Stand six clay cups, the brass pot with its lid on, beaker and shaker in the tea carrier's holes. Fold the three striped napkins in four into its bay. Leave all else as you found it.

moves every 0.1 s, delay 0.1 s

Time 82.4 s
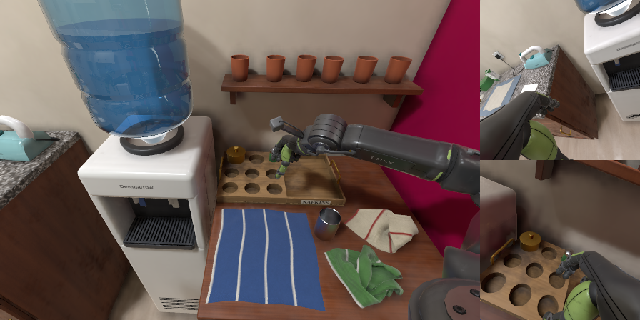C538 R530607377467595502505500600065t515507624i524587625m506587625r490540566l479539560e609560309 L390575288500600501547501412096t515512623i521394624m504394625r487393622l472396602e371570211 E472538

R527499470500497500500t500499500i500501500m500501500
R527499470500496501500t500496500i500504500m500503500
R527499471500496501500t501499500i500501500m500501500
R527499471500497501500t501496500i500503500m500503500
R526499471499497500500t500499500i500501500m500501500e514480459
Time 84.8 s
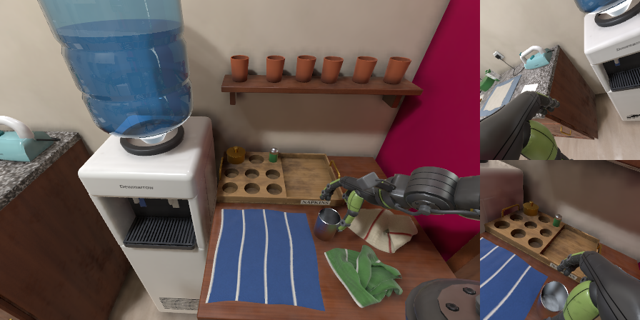C538 R559614345466594498493499600080t515499624i524594625m506594625r490540566l479539560e623539268 L390575288499600501547501412096t515512623i521394624m504394625r487393622l472396602e371570211 E472538

R500501499
R500503499t500501500i500499500m500499500
R500505500
R500507500
R500510500t500505500i500497500m500497500r500500499l500500499
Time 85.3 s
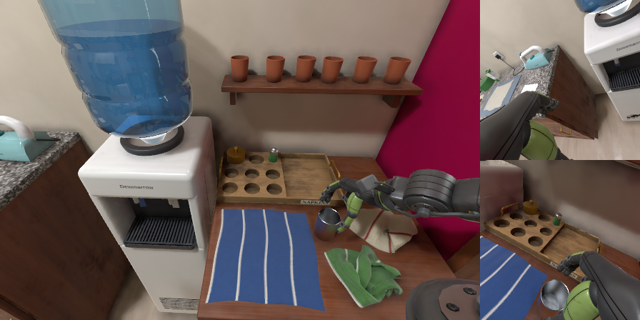C538 R559616345466594498493499600078t515500624i524593625m506593625r490540566l479539560e623540269 L390575288499600501547501412096t515512623i521394624m504394625r487393622l472396602e371570211 E472538

R499512500t500503500r499500500
R499511500t500504500i500497500m500497500r500500499
R500508500t499500500i500499500m500499500r500500501
R500506500t500501500m500499500
R500504500l500500501
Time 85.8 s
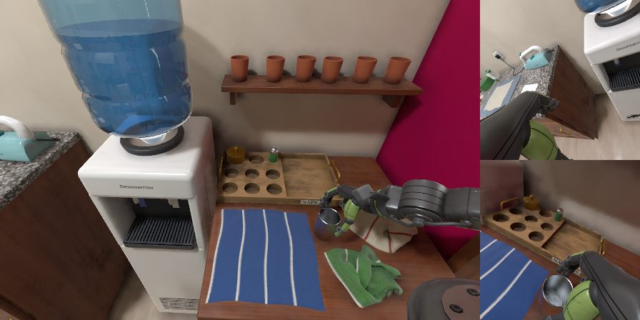C538 R559622345466594498493499600071t515504624i524590625m506590625r490540566l479539559e624543271 L390575288499600501547501412096t515512623i521394624m504394625r487393622l472396602e371570211 E472538

hold
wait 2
Rt500505500i500495500m500495500
hold
Ri500495500m500495500
Rt500504500i500495500m500495500
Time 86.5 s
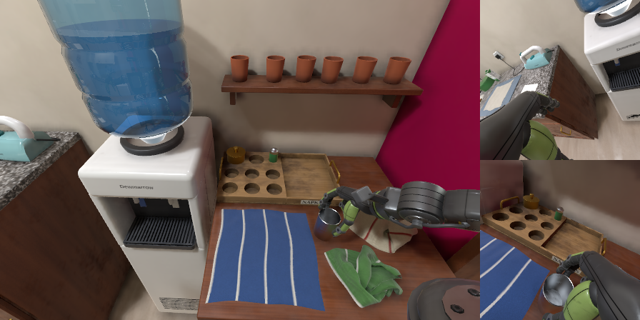C538 R559622345466594499493499600062t515508624i524585625m506585625r490540567l479539560e624543271 L390575288499600501547501412096t515512623i521394624m504394625r487393622l472396602e371570211 E472538

Rt500504500i500495500m500495500
Rt500504500i500495500m500495500
Rt500504500i500495500m500495500
Rt500504500i500495500m500495500
Rt500501500i500499500m500499500
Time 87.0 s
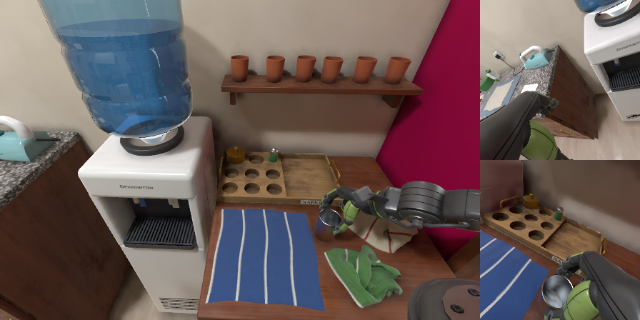C538 R559622345466594498493499600052t515512625i524579625m506579625r490540567l479539560e624543271 L390575288499600501547501412096t515512623i521394624m504394625r487393622l472396602e371570211 E472538

Rt500509499i500497500m500497499r500500498l500500499
Rt501517498i499494499m500494498r500500497l501500497
Rt501521497i499491499m500491498r500500497
Rr500500497l501501497
Rt501521496i499488498m500489497r500500497l501501497
Rr500500497
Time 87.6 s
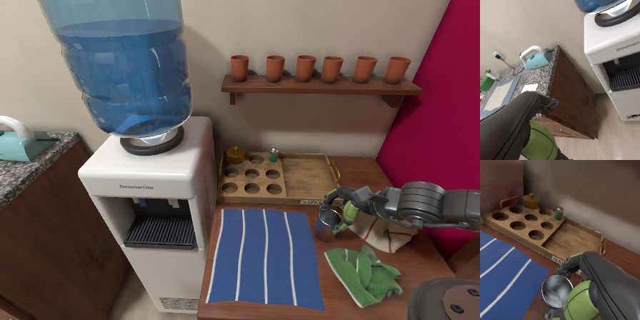C538 R559622345466594498493499600049t515515624i524578625m506578625r490540563l479539556e624543271 L390575288499600501547501412096t515512623i521394624m504394625r487393622l472396602e371570211 E472538

Rr500500497l500500498
Rm500489498r500500497l500500498
R499497500
R499494500t502521497r500501498l500501498
R499490501
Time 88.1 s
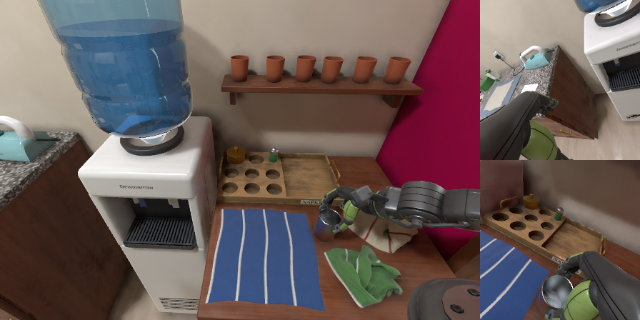C538 R559622345466594498493499600048t515514624i524578625m506578625r490540558l479540553e624543271 L390575288499600501547501412096t515512623i521394624m504394625r487393622l472396602e371570211 E472538

R499484502
R497480503r499501499l500501499e498495498
R494478506e499498500
R490480511500502500500
R485484516499504500500t502522496r500501499
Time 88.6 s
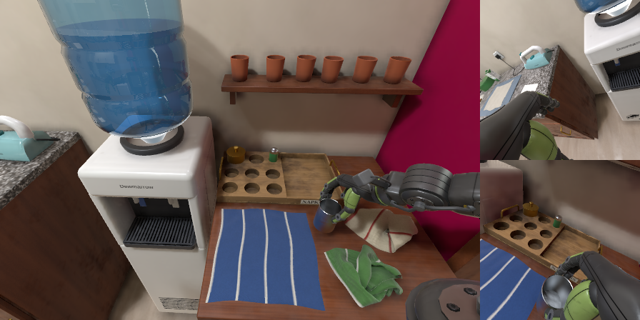C538 R556612348466594499494499600048t515514624i524577625m506578625r490541557l478541551e623541271 L390574288499600501547501412096t515512623i521394624m504394625r487393622l472396602e371570211 E472538

R480489521500506500500
R476493526500507500500
R473495528500508500500
R472496529500508500500
R473496529500508500500
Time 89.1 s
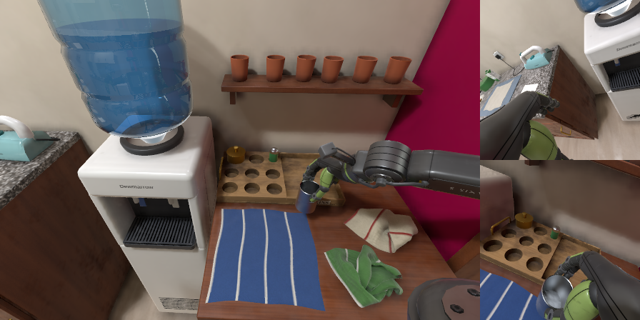C538 R544609362466594502507500600048t515514624i524577625m506578625r490542556l478542551e620551290 L390574288499600501547501412096t515512623i521394624m504394625r487393622l472396602e371570211 E472538

R473495528500508500500
R473495527500508500500
R473495527501508500500
R473496528501508500500
R474496528500508500500
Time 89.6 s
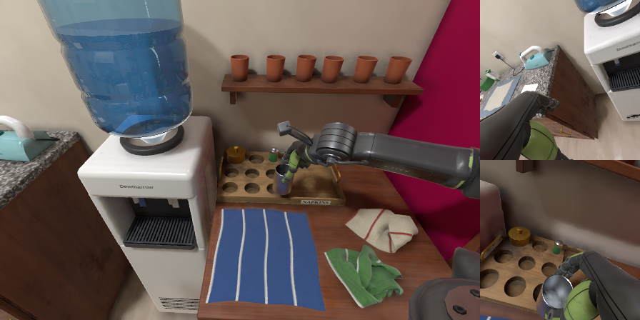C538 R529607377467594507522500597048t515514624i524577625m506578625r490542556l478542551e607561311 L390574288499600501547501412096t515512623i521394624m504394625r487393622l472396602e371570211 E472538

R477497528500507500500e471509530
R481498529500506500500
R486499529501505500500
R490501529501503500500
R493502530501502500500
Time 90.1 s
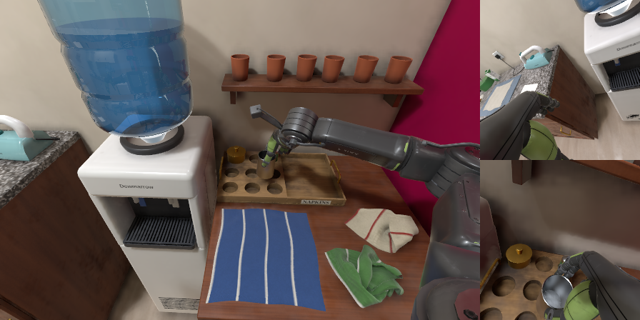C538 R520607394468594510532501595048t515514624i524577625m506578625r490542556l478542551e594565324 L390574288500600501547501412096t515512623i521394624m504394625r487393622l472396602e371570211 E472538

R494503531500502500500
R494503531500503500500
R494503531
R495503529501502500500
R496504525501502500500
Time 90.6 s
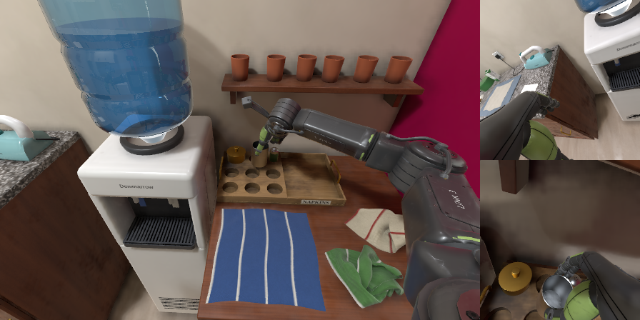C538 R517610411468594511536501593048t515514624i524577625m506578625r490542556l478542551e582568331 L390574288500600501547501412096t515512623i521394624m504394625r487393622l472396602e371570211 E472538

R498504520
R499503514501501500500
R499502509
R499501505
R501500502
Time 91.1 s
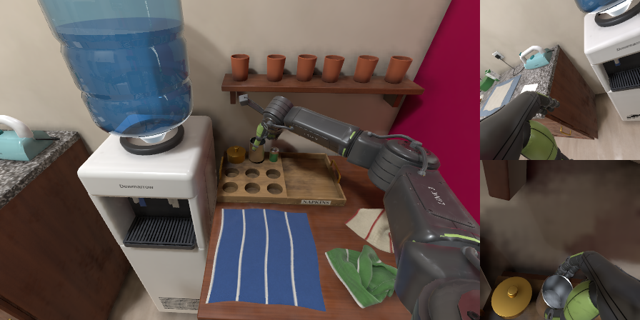C538 R516612418468594512537500593048t515514624i524577625m506578625r490542556l478542551e576569333 L390574288500600501547501412096t515512623i521394624m504394625r487393622l472396602e371570211 E472538

hold
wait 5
R501498498t503522496r500501499
hold
hold
R500498499
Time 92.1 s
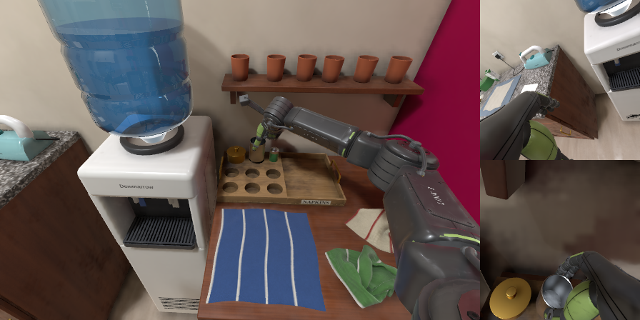C538 R516612418468594512537500593048t516514624i524577625m506577625r490543556l478542551e576569333 L390574288500600501547501412096t515512623i521394624m504394625r487393622l472396602e371570211 E472538

hold
R500499500
R501500500
R501502500
R501503500
R501504499
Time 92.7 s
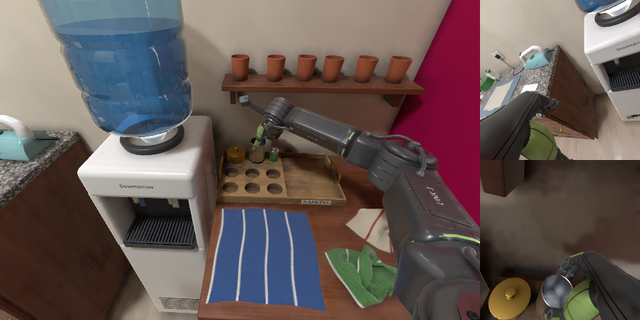C538 R516614419468594512537500593048t516514624i524577625m506577625r490543556l478542551e576569333 L390574288500600501547501412096t515512623i521394624m504394625r487393622l472396602e371570211 E472538

R501504499
R501504499
R500504499
R500504499t501522496
R500498499
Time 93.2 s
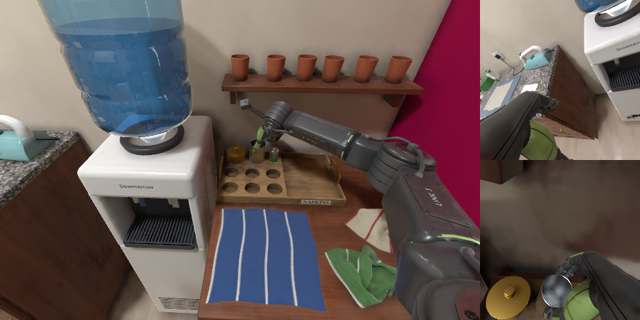C538 R516616419468594513537500593048t517514624i524578625m506577625r490543556l478542551e576570333 L390574288500600501547501412096t515512623i521394624m504394625r487393622l472396602e371570211 E472538

hold
Rt499521496
hold
hold
hold
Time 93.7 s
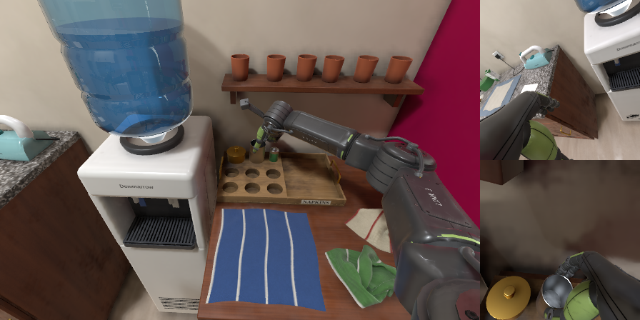C538 R516616419468594512537500593048t515514624i524578625m506578625r490543556l478542551e576570333 L390574288500600501547501412096t515512623i521394624m504394625r487393622l472396602e371570211 E472538

hold
R500499499
R500500499
R500501499
R500502499
R500502499
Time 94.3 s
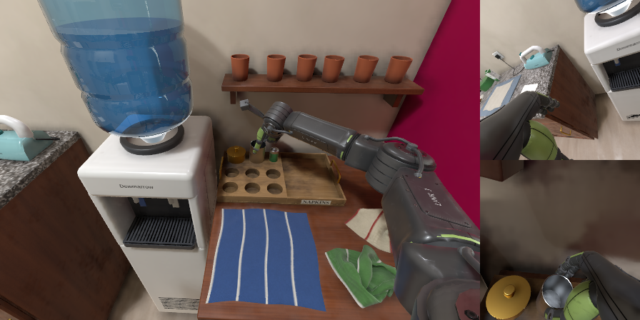C538 R516617419468594512537500593048t515514624i524577625m506578625r490543556l478542551e576570333 L390574288500600501547501412096t515512623i521394624m504394625r487393622l472396602e371570211 E472538

R500503499
R500503499
R501503499
R501503499
R501503499
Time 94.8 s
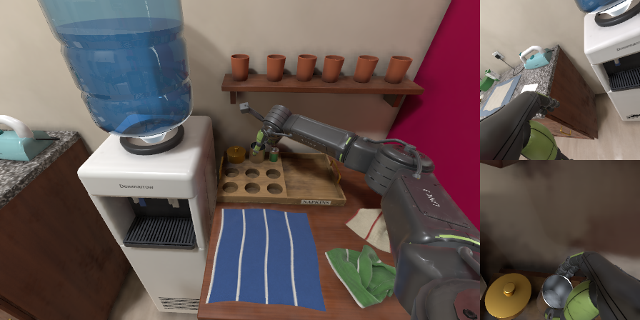C538 R516619419468594512537500593048t515514624i524577625m506578625r490543556l478542551e575571333 L390574288500600501547501412096t515512623i521394624m504394625r487393622l472396602e371570211 E472538

R500502499
R500502499
R500502499
R500503499
R501503499
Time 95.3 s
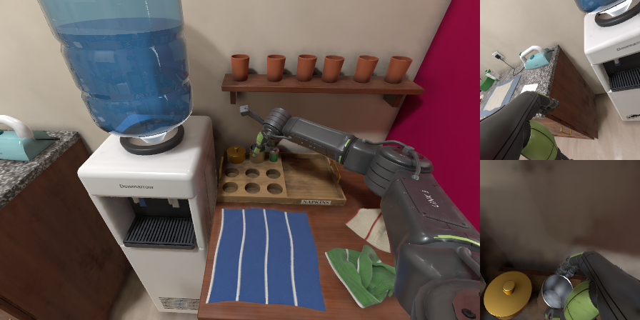C538 R516621419468594513537500593048t515514624i524577625m506578625r490543556l478542551e575572333 L390574288500600501547501412096t515512623i521394624m504394625r487393622l472396602e371570211 E472538

R502504499
R501499499
hold
hold
hold
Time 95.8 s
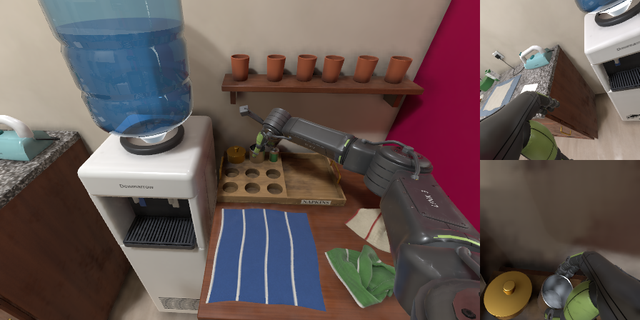C538 R516621419468594512537500593048t515514624i524577625m506577625r490543556l478542551e575572333 L390574288500600501547501412096t515512623i521394624m504394625r487393622l472396602e371570211 E472538

R501499499t502522497i498490499
hold
Rt501511499i499495500m500495499
Rt499500500i501500500m500499500
Rt500498500i501502500m500502500
Rt500496500i500504500m500504500
Rt500491500i500510500m500511500r500499502l500499501
Ri499509500r500497503l501497503
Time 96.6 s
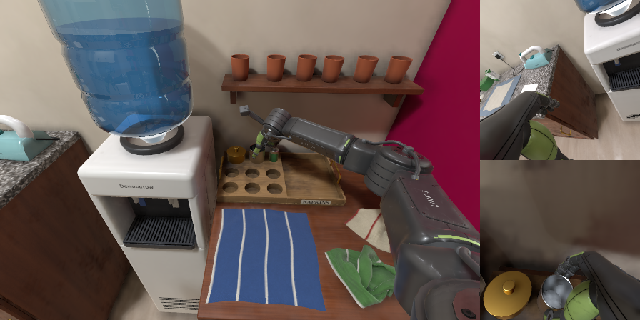C538 R516621419468594512537500593056t515510625i524581626m506581625r490543556l478541551e575572333 L390574288500600501547501412096t515512623i521394624m504394625r487393622l472396602e371570211 E472538

Rt500496500m500506500r500498506l500498505
Rr500499504l500499503
Rl500500502
Rr500500502l501500502
hold
Rr500500502
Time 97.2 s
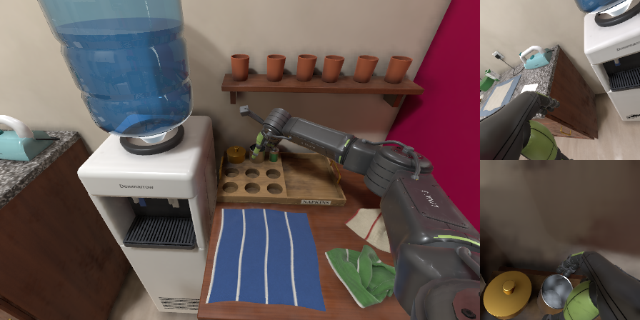C538 R516621419468594512537500593069t515505625i523589626m506589625r490540563l479539557e575572333 L390574288500600501547501412096t515512623i521394624m504394625r487393622l472396602e371570211 E472538

R501499499r500500502l500500502
R501497499r500500502
R501495499r500500502l500500502
R500490498
R500485497r500500501
R500479494500500501500
R499476488501501502500
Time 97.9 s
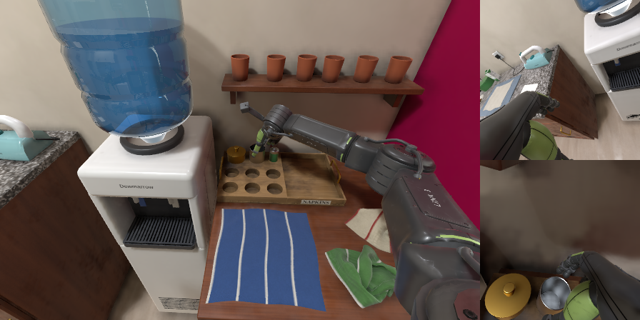C538 R516616419468594512537500593069t515505625i523589626m506589625r490540566l478539560e577570333 L390574288500600501547501412096t515512623i521394624m504394625r487393622l472396602e371570211 E472538

R499474482502501504500
R497473475503501506500
R497473471503502506500i500501500
R496474468502502507500
R495473469502502507500t500499500m500501500
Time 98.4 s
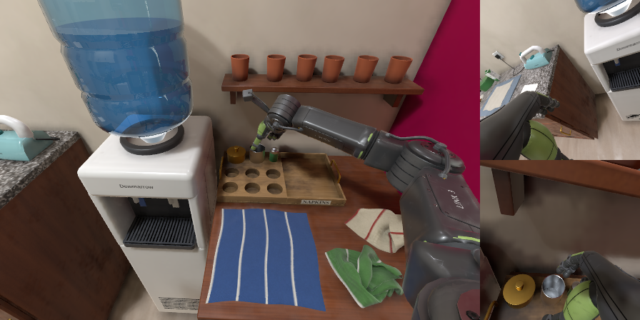C538 R515602407460590518540499592069t515505625i523589626m506589625r490540566l478539560e587566328 L390574288500600501547501412096t515512623i521394624m504394625r487393622l472396602e371570211 E472538

R495472472503502507500
R494470477503503506500
R493467484502503505500
R492464490501503504500
R492461495501504503500
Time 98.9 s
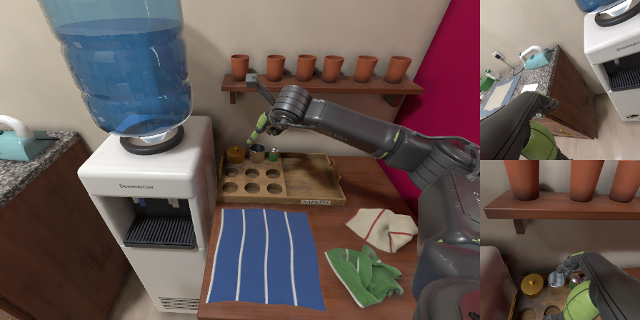C538 R511586396452584525545500589071t515504625i524589626m506590625r490540566l478539560e590563327 L390574288500600501547501412096t515512623i521394624m504394625r487393622l472396602e371570211 E472538

R492459499501505502500i500501500m500501500
R492459500502505503500
R492459500502505503500
R492459500501505502500
R492460502501505502500t500499500
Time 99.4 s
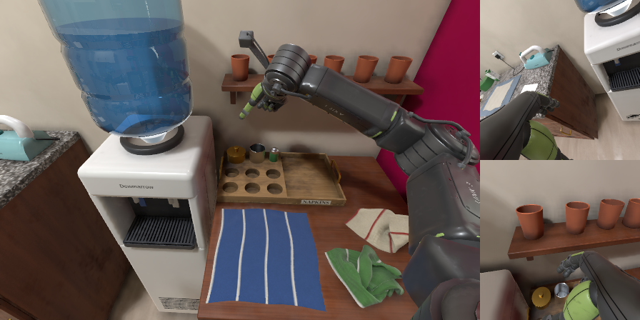C538 R507564396450581531553500585072t515504625i524590626m506590625r490540566l478539560e581556332 L390574288500600501547501412096t515512623i521394624m504394625r487393622l472396602e371570211 E472538

R493462505501506501500
R494464511500508500500
R495466517499511499500
R496469523498513498500
R497471526497513497500
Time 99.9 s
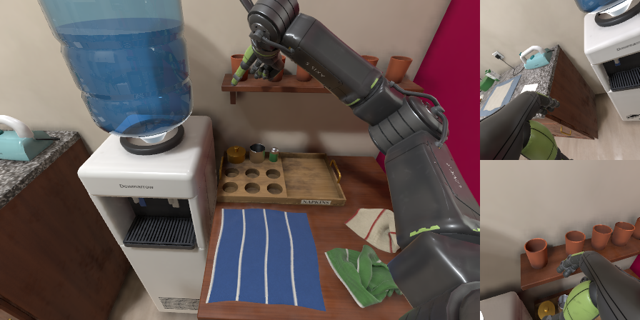C538 R503545403455581538565501576072t515503625i524590626m506590625r490540566l478539560e565545337 L390574288499600501547501412096t515512623i521394624m504394625r487393622l472396602e371570211 E472538

R498475527497512497500
R498480528498511497500
R498487528500508498500t500502500i500499500m500498500
R497494527500504499500t500508500i500496500m500496500r500500498l501500498
R498500525501502500500t500502500i500499500m500498500r499500500l501500500
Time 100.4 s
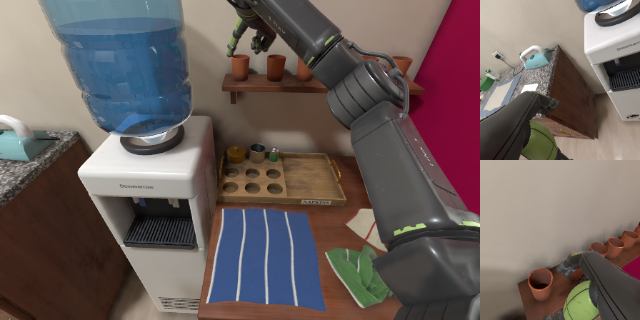C538 R502536418467585541578500562071t515504625i524590626m506590625r490540566l478539560e545534337 L390574288500600501547501412096t515512623i521394624m504394625r487393622l472396602e372570211 E472538

R498502522501501500500t500498500i500501500m500501500r500500501
R499502517r500500501l500500501
R500501511
R501501505
hold
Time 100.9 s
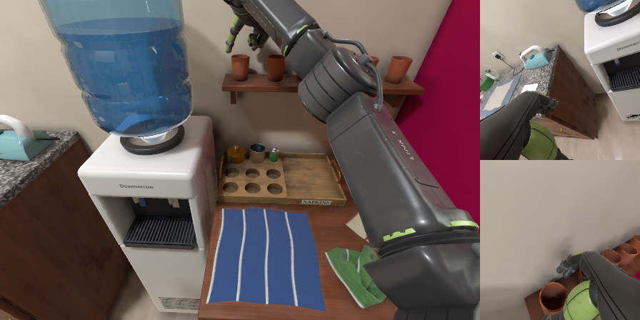C538 R501537427468585541579500562071t515504625i524590626m506589625r490540566l479539560e536531335 L390574288500600501547501412096t515512623i521394624m504394625r487393622l472396602e372570211 E472538

hold
hold
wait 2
R501500500
hold
hold
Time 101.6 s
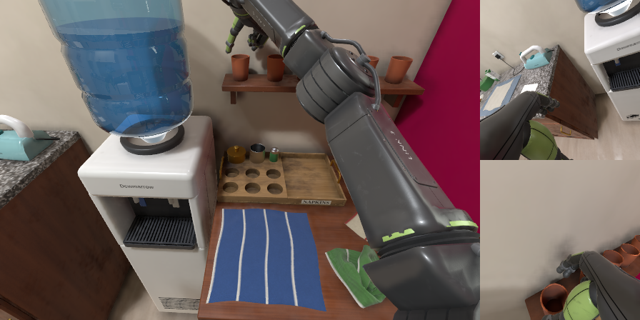C538 R501537428468585542579500562071t515504625i524590626m506589625r490540566l479539560e536531335 L390574288500600501547501412096t515512623i521394624m504394625r487393622l472396602e371570211 E472538

hold
R501500498
R501502498
R502505499t500504500i500498500m500497500r500500499l500500499
R502507499t500501500i500499500m500499500r500499500l500501500
R501508498t500505500i500498500m500497500r500500499
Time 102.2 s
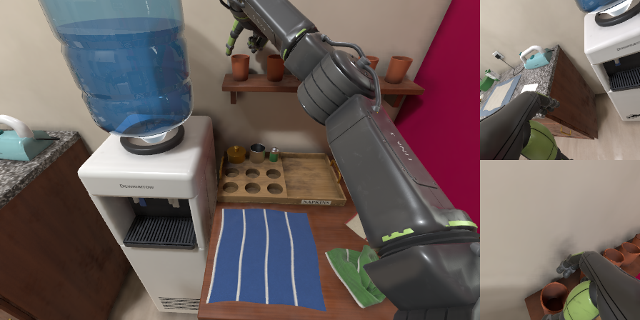C538 R501539428468585542579500561067t515506625i524588626m506588625r490540566l479539559e538533336 L390574288500600501547501412096t515512623i521394624m504394625r487393622l472396602e371570211 E472538

R501509498t500499500i500501500m500499500r500500501l500500501
R501510499t500505500i500497500m500497500r500501500l500500499
R501508499t500498500i500501500m499500500r500500501l500499500
R501505499t500504500i500498500m500498500r500500499l501500499
R501503499t500498500i501500500m500501500r500500501l501500500
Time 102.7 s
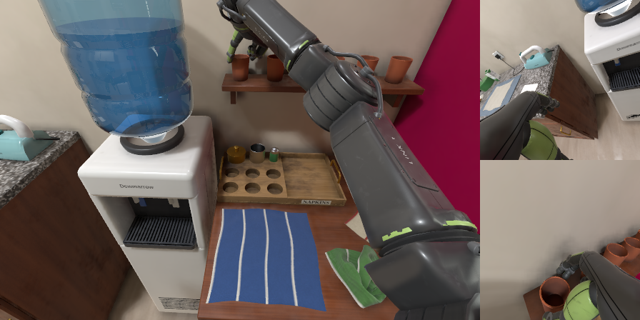C538 R501544428468585542579500562064t515508625i524588626m506586625r490540566l478539559e541536337 L390574288500600501547501412096t515512623i521394624m504394625r487393622l472396602e371570211 E472538

Ri500499500r500500501
Rr500500501
Rm500501500
hold
Rt500503500i500496500m500495500
hold
Ri500496500m500495500
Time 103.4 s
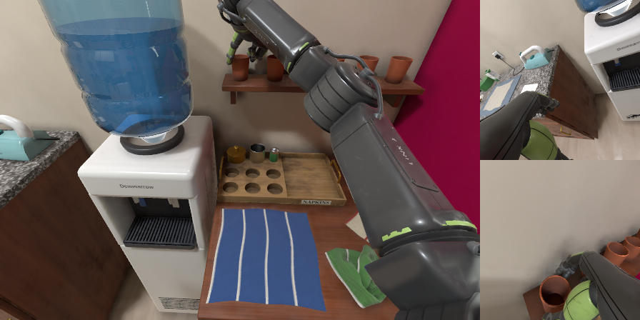C538 R501545428467585542579500562060t515509625i524584626m506583625r490540567l479539559e541537337 L390574288500600501547501412096t515512623i521394624m504394625r487393622l472396602e371570211 E472538

Rt500503500i500496500m500495500
Ri500495500m500495500
Rt500503500i500495500m500495500
Rt500503500i500495500m500495500
Rt500504500i500495500m500495500
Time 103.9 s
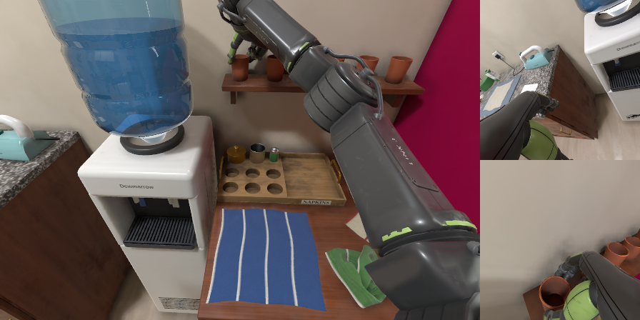C538 R501545428467585542579500562050t515512625i524577626m506576626r490540567l479539559e541537337 L390574288500600501547501412096t515512623i521394624m504394625r487393622l472396602e371570211 E472538

Rt500499500i500500499m500498500
Rt500506499i500497499m500498499r500500499
Rt501514498i499494499m500495498r500500497l500500498
Rt501519497i499492499m500493497
Rt501517498i499492499m500492498r500500497l501500497
Rt501518498i499489499m500490498r500500497
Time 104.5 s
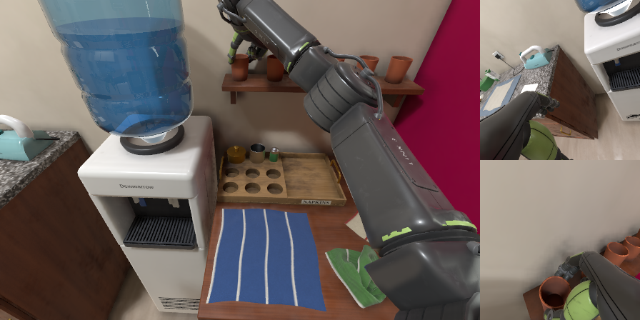C538 R501545428467585542579500562047t515514624i524577625m506575625r490540564l479539557e541537337 L390574288500600501547501412096t515512623i521394624m504394625r487393622l472396602e371570211 E472538

Rr500500497l501500498
Rr500500497l500500498
hold
Rt501519497i499491498m500492498r500500497l500500498
hold
R502498498
R501496498r500501498l500501499
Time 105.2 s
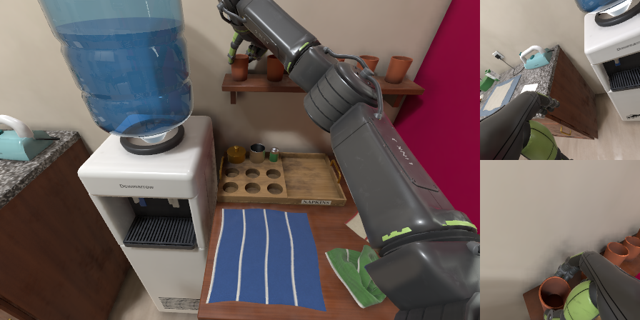C538 R501545428468585542579500562047t515513624i524576625m506574625r491540559l479539553e541537337 L390574288500600501547501412096t515512623i521394624m504394625r487393622l472396602e371570211 E472538

R501494495500499500500
R500492491500498500500
R501492485500497500500r499501499l500501499
R500492478500494500500
R501495472500491500500
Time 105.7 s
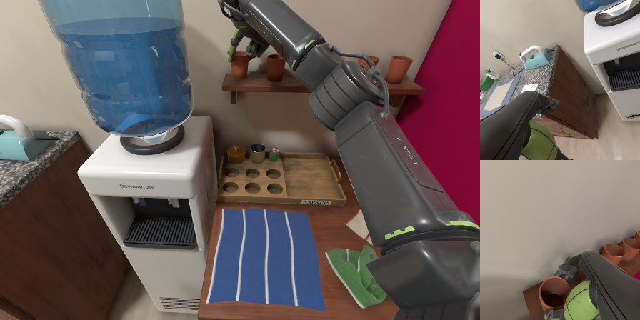C538 R500541423466585541577500564047t515513624i524576625m506574625r490541557l478541552e547537338 L390574288500600501547501412096t515512623i521394624m504394625r487393622l472396602e372570210 E472538

R501498467500489500500r500502499l500501499
R500501464500489500500
R499501464500488500500
R498505468499489500500
R498511473499490500500
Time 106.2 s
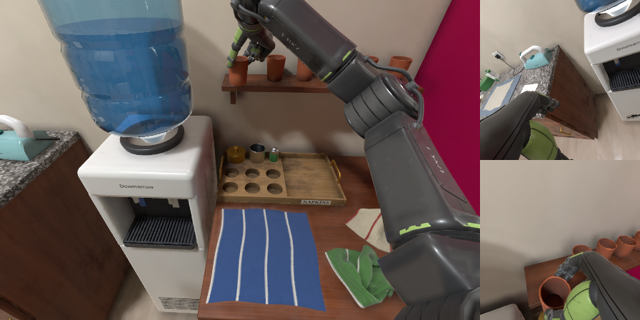C538 R500541405459585534562499578047t515513624i524576625m506574625r490543556l478542551e562542337 L390574288500600501547501412096t515512623i521394624m504394625r487393622l472396602e371570211 E472538

R497520480499492500500
R497528487500493500500
R497535492500494500500
R498538494499495501500
R497539495499496501500
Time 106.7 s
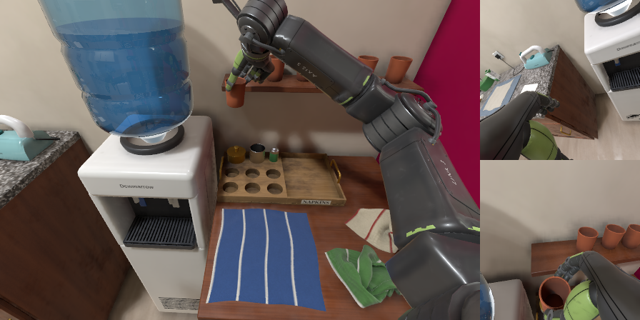C538 R498556397455585528551499586047t515513624i524576625m506574625r490543556l478542551e571552336 L390574288500600501547501412096t515512623i521394624m504394625r487393622l472396602e371570211 E472538

R497539496500496500500
R497539497500496500500
R497539498500496500500
R497538500500496500500
R497538502500496500500
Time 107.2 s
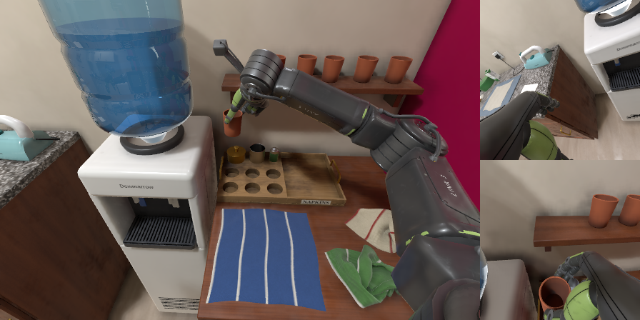C538 R496578396453585524545500589047t515513624i524576625m506574625r490543556l478542551e576561334 L390574288500600501547501412096t515512623i521394624m504394625r487393622l472396602e371570211 E472538

R498538504500496500500
R499538506500496500500
R499536507500497500500
R499534506500498500500
R499529504501498500500
